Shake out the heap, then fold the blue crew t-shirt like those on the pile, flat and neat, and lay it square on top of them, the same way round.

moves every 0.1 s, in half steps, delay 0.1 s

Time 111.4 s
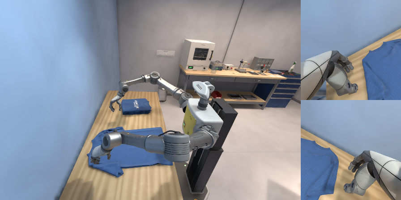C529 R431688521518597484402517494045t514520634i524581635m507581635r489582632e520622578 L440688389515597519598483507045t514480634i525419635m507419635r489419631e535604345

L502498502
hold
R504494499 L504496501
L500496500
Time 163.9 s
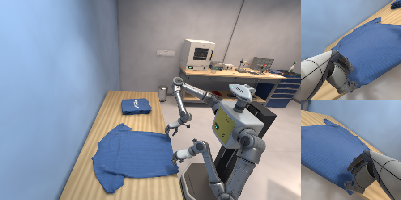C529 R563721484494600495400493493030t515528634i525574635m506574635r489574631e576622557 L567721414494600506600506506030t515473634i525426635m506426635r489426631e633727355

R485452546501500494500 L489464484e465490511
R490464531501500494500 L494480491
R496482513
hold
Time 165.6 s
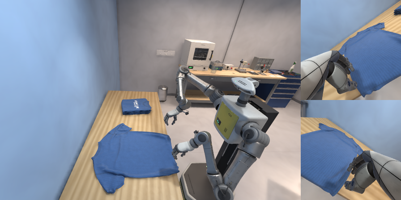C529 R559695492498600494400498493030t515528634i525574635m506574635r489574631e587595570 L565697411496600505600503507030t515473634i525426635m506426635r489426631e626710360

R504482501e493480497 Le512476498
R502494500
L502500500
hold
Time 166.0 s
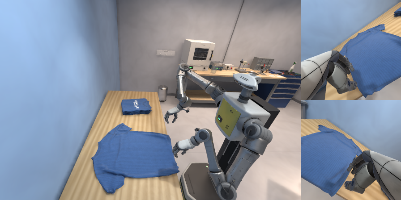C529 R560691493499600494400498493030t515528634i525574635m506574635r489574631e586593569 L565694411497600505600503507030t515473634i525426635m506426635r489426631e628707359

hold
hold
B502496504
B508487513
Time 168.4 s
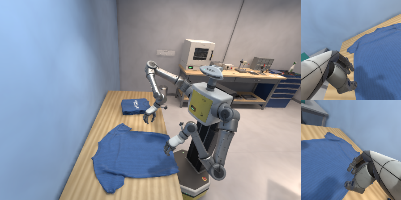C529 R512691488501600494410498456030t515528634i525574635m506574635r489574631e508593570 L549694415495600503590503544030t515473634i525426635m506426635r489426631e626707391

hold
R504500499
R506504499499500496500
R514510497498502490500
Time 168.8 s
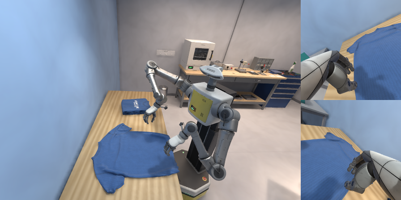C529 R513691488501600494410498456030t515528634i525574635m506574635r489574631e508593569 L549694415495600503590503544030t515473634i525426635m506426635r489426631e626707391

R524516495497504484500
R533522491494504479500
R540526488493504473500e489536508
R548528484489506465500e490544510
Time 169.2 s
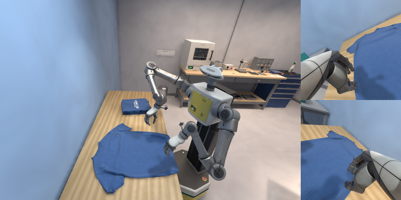C529 R517695487511599492409506458030t515528634i525574635m506574635r489574631e507596569 L549694415495600503590503544030t515473634i525426635m506426635r489426631e626707391

R553530481488510460500e488550513
R559528476485514454500e489556514
R564524471482516451500e489564518
R564518465479518445500e492568520
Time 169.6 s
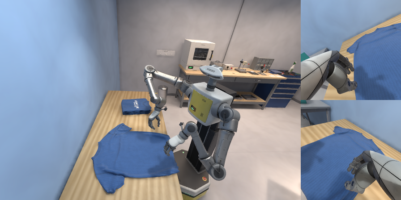C529 R531701482540590481412532464030t515528634i525574635m506574635r489574631e504609572 L549694415495600503590503544030t515473634i525426635m506426635r489426631e626707391

R563508457476522441500e494572520
R553498451472528438500e498580523
R541490447469536435500e502588532
R524484444466542431500e507594537
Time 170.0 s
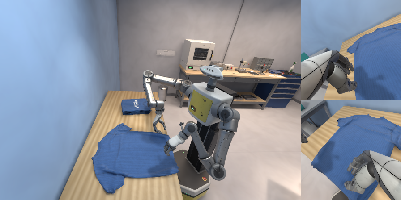C529 R544702471567562459426560470030t515528634i525574635m506574635r489574631e504624576 L549694415495600503590503544030t515473634i525426635m506426635r489426631e626707391

R499476443464548432500e514596538
R471476447464556432500
R438478455462564432500
R406488470462574432500
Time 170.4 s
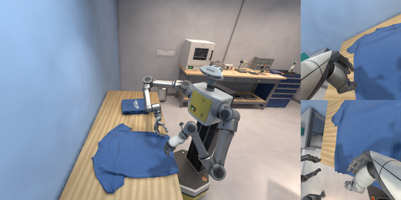C529 R541695458565514425452584475030t515528634i525574635m506574635r489574631e507643584 L549694415495600503590503544030t515473634i525426635m506426635r489426631e626707391

R366500492464584432500
R323516521466596431500e554598557
R292528553470604432500e551576551
R284530575477600437500e538548537
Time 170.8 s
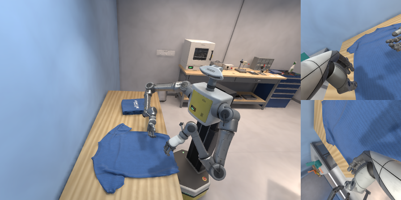C529 R514693455517477404477594474030t515528634i525574635m506574635r489574631e514658592 L549694415495600503590503544030t515473634i525426635m506426635r489426631e626707391

R298520583483588444500e523522524
R316504581486578450500e506500511
R334492580486570452500e494484501
R352486576487562454500e487474496
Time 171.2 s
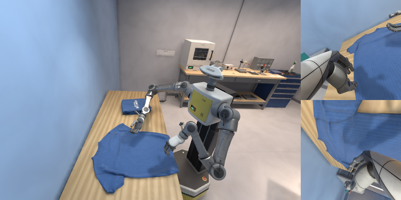C529 R465697474443474422501595468030t515528634i525574635m506574635r489574631e519663599 L549694415495600503590503544030t515473634i525426635m506426635r489426631e626707391

R368484575485558454500e484468493
R384488576485554454500e484468493
R399492577486552452500e484466493
R417498574486548450500e484466491
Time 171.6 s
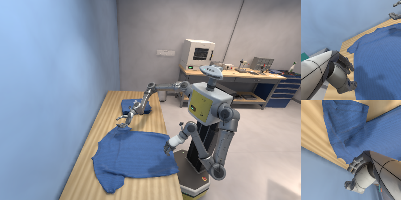C529 R437696491412492453516588455030t515528634i525574635m506574635r489574631e517656598 L549694415495600503590503544030t515473634i525426635m506426635r489426631e626707391

R434500570484546450500e484466489
R452504565484542450500e486470491
R467506558484540450500e488468492
R481506551482536451500e488470492
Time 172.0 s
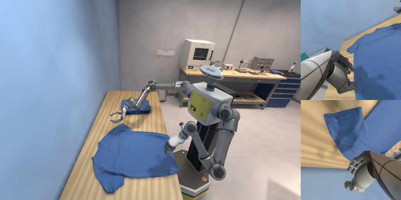C529 R423699506404521480529573438030t515528634i525574635m506574635r489574631e515650598 L549694415495600503590503544030t515473634i525426635m506426635r489426631e626707391

R494508544482534451500e491472494
R504512542482534449500e493478495
R514514540482534449500
R524518538481534447500
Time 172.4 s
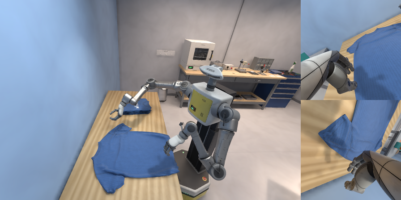C529 R422703516415553498534552422030t515528634i525574635m506574635r489574631e514645598 L549694415495600503590503544030t515473634i525426635m506426635r489426631e626707391

R534518536483534444500
R540516535483534444500
R545512532483534444500
R548510527485532446500
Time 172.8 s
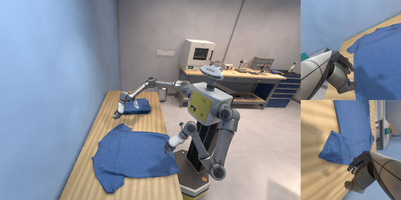C529 R429708523438578506530531410030t515528634i525574635m506574635r489574631e514642599 L549694415495600503590503544030t515473634i525426635m506426635r489426631e626707391

R549506521486528450500
R546500517487524454500
R544496514488522458500e502508502
R539494513491518463500e502512500
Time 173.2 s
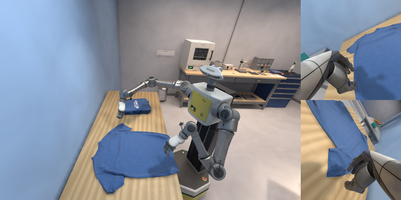C529 R441710529475597505517510402030t515528634i525574635m506574635r489574631e515641601 L549694415495600503590503544030t515473634i525426635m506426635r489426631e626707391

R534494508492514469500
R525492505493512475500
R521494504496508480500
R515494501498506488500
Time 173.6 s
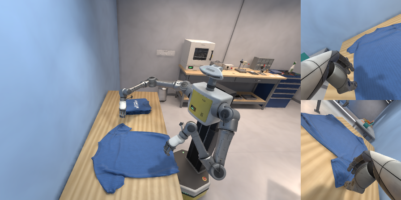C529 R448709530496600501508501400030t515528634i525574635m506574635r489574631e516642602 L549694415495600503590503544030t515473634i525426635m506426635r489426631e626707391

hold
R504496499500500498500
hold
hold
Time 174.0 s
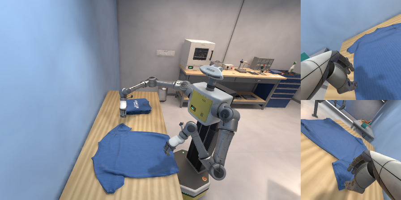C529 R449709530500600500507500400030t515528634i525574635m506574635r489574631e516642602 L549694415495600503590503544030t515473634i525426635m506426635r489426631e626707391

hold
hold
R504498499
R504496497
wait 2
R504498499
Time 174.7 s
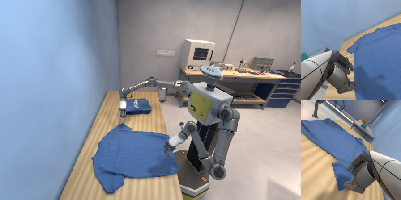C529 R449708530500600500507500400030t515528634i525574635m506574635r489574631e516642602 L549694415495600503590503544030t515473634i525426635m506426635r489426631e626707391

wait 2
L494498511500508500500
L476498543496528501500e475490495
L454496589493554504500e455478490
L445498635491580504500e436466488
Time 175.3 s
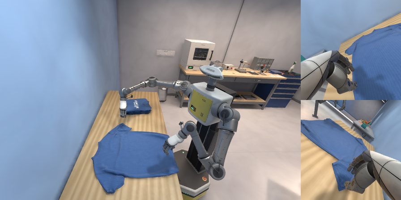C529 R449708530500600500507500400030t515528634i525574635m506574635r489574631e516642602 L545693421495600502595504531030t515473634i525426635m506426635r489426631e621704390

L447504678489602504500e420452487
L467516704489616504500e410438487
L499530712490624502500e408428488
L534546701494624499500e410418489
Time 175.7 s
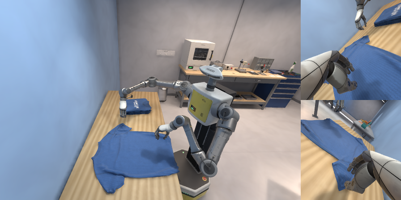C529 R449708530500600500507500400030t515528634i525574635m506574635r489574631e516642602 L535696458493600496591505459030t515473634i525426635m506426635r489426631e601692388

L558558672499616496500e417414492
L573564632502602491500e425412494
L575564591504584489500e438416496
L568558556504564489500e451424498
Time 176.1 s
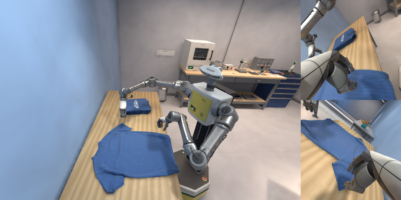C529 R449708530500600500507500400030t515528634i525574635m506574635r489574631e516642602 L547708491494600497536499407030t515472634i525426635m506426635r489425631e585674388

L553546530504544491500e465440499
L535530513505526493500e479460498
L519514504505514495500e489478498
L508504500
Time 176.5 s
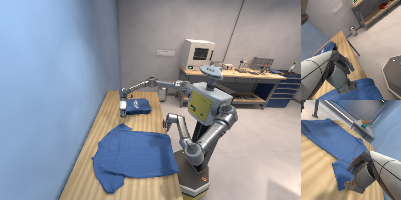C529 R449708530500600500507500400030t515528634i525574635m506574635r489574631e516642602 L556717497499600499508499400030t515472634i525426635m506426635r489425631e579665388

hold
hold
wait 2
L504498497
hold
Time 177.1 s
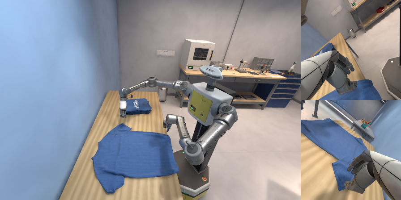C529 R449708530500600500507500400030t515528634i525574635m506574635r489574631e516642602 L556717497500600500507500400030t515472634i525426635m506426635r489425631e579665387

hold
hold
R497524496t499496500i500504500m500504500r500504500 L501516504i500499500r500501500
R493552493t499493500i500507500m500507500r500507500 L500532508t500495499i500502500m500501500
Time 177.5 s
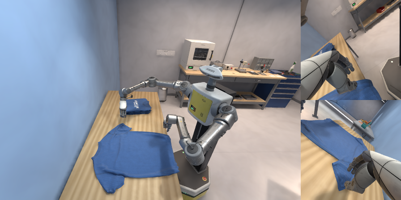C529 R449710530500600500507500400032t515527634i525575635m506575635r489575631e516643601 L557718497500600500507500400030t515472634i525426635m506426635r489426631e580666388

R490568492 L500540510t500499500i500500501
R488566492 L500538510t500498500i500501500
R490564492 L500538510t500492498i500504499m500503499
R492560491e491534463 L500536510t500501500i500501500m500500501
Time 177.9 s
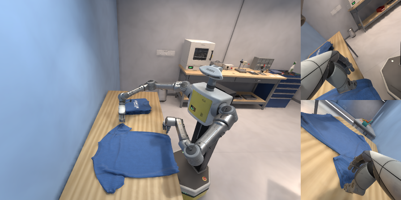C529 R446723528501600500507500400043t514521634i525581635m506581635r489581631e514650597 L556725499500600500507500400027t515470634i525427635m506427635r489426631e580670390

R496544493 L501530506m500499501
R499526496 L502520502m500499500
R504516499 L504518499
R504514499 L504518499
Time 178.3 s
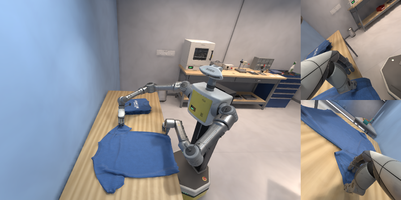C529 R445732528501600500507500400044t514521634i525581635m506581635r489581631e513656592 L556732501500600500507500400027t515471634i525428636m506428635r489426631e582675392

R504514499 L504516499
R502514500 L502514500
R502508500 L502510500
hold
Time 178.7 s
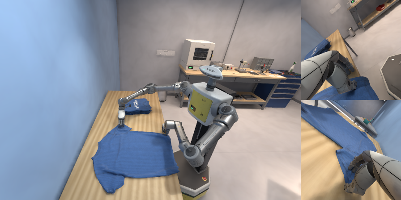C529 R445735527500600500507500400043t514521634i525581635m506580635r489581631e513658591 L556735501500600500507500400028t515471634i525428636m506428635r489426631e583676393

L502502498t500500501
hold
Rt500501500 Lt500501501i500501500
Rt501505500i500496500m500497500r500497500 Lt500498500i500504500m500503500r500503500
R504502497t501506500i500495500m500496500r500495500 L502502498t501495500i500505500m500504500r500505500
R503502495m500496500 Li500506500m500504500
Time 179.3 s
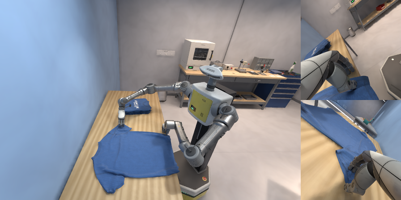C529 R445735527500600500507500400039t514524634i525579635m506579635r489579631e513658591 L556735500500600500507500400024t515470634i525430636m506429635r489428631e582676392

R503502495t501504500i500495500m500496500r500496500 L502502498500500500500t501495500i500506500m500504500r500505500
R504502497t501504500i500495500m500496500r500496500 L502502498t501495500i500506500m500504500r500505500
R504502497i500495500m500496500r500496500 L504502497t501495500i500506500m500504500r500505500
R503502495t501504500i500495500m500496500r500496500 L503502495t501495500i500506500m500504500r500505500
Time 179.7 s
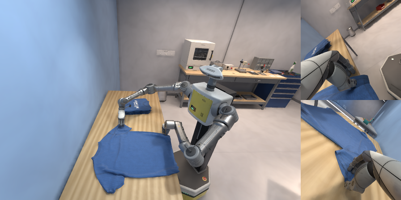C529 R445735526500600500507500400028t515529634i525574635m506574635r489573631e513658590 L556735500500600500507500400013t516466635i525438636m506435635r489435631e583676392

Ri500495500m500496500r500496500 Lt501495500i500506500m500504501r500505500
R504502497t501503500i500495500m500496500r500496500 Lt501494499i500507499m500505500r500505500
Rt501503500i499495500m500496500r500496500 Lt501494500i500507499m500505500r500505500
Rt501504500i499495500m500496500r500496500 Lt501495500m500506500r500505500
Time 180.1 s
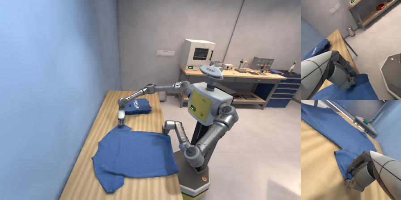C529 R445735525500600500507500400020t516533634i525568635m506569635r489568631e513658590 L556735499500600500507500400001t517460634i525446635m506440636r489441631e583676392

Ri500495500m500496500r500496500 Lt501495500m500506500r500505500
R502502502t501504500i500494500m500496500r500496500 Lt501493499m500506499r500505500
Rt501504500i500494499m500496500r500496500 Lt501493499m500506499
Ri500494499m500496500r500496500 Lt501492499
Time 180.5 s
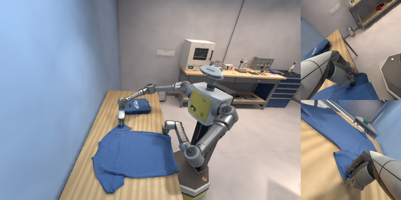C529 R445735525500600500507500400011t516537634i525563636m506564635r489564631e513658590 L556735500500600500507500400000t517458635i526447635m507445636r489447631e583676392

Rt501504500i500495500m500496500r500496500 Lt501489496i498505498m500504497
Rt501504500i500496500m500496500r500495500 Lt503476491i496512495m499508496
Rt501505500i500495500m500495500r500495500 Lt504466483i494519491m499510494
Rt501505500i500494499m500495500r500495500 Lt504467483
